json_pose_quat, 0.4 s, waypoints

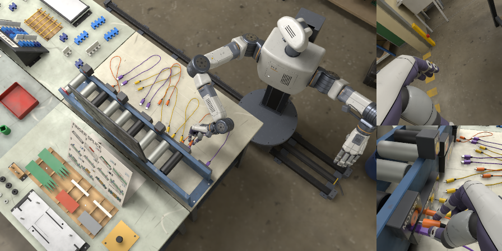R 653 -231 124, 58 -12 -81, -19 -98 0, 3, tips 15 32 125, 16 56 126, 7 45 63, -10 43 56, -22 42 51. L 450 399 417, 0 0 -100, -100 0 0, 96, tips 15 12 123, 21 -106 124, 4 -106 125, -13 -107 122, -28 -104 102. Base. Camera 1171 133 1880, -31 -22 -93, -52 85 -3
{"right": {"position": [0.653, -0.231, 0.124], "rotation": [0.031, 0.946, -0.093, 0.308], "gripper": 0.003, "thumb": [0.015, 0.032, 0.125], "index": [0.016, 0.056, 0.126], "middle": [0.007, 0.045, 0.063], "ring": [-0.010, 0.043, 0.056], "little": [-0.022, 0.042, 0.051]}, "left": {"position": [0.450, 0.399, 0.417], "rotation": [0.000, 0.708, -0.707, 0.000], "gripper": 0.096, "thumb": [0.015, 0.012, 0.123], "index": [0.021, -0.106, 0.124], "middle": [0.004, -0.106, 0.125], "ring": [-0.013, -0.107, 0.122], "little": [-0.028, -0.104, 0.102]}, "base": [0.000, 0.000, 0.000]}

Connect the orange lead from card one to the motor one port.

{"right": {"position": [0.655, -0.233, 0.123], "rotation": [0.039, 0.943, -0.118, 0.308], "gripper": 0.000, "thumb": [0.016, 0.047, 0.121], "index": [0.018, 0.043, 0.121], "ring": [-0.010, 0.043, 0.055], "little": [-0.021, 0.041, 0.052]}, "left": {"position": [0.451, 0.399, 0.417]}, "base": [0.000, 0.000, 0.001]}
